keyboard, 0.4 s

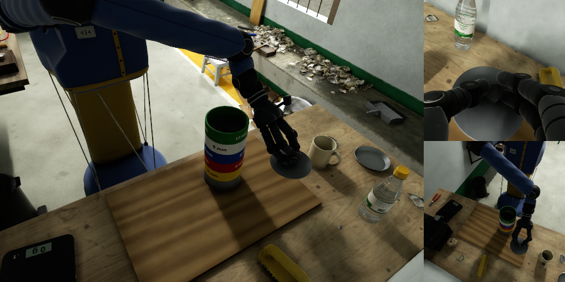R 261 590 569, 55 55 -63, -60 -27 -75, 12, tips 0 -18 176, 15 12 176, -15 20 178. Base. Camera 756, 3 69 72, 100 -4 0

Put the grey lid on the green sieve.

> a24 r87 w10 q4 x12
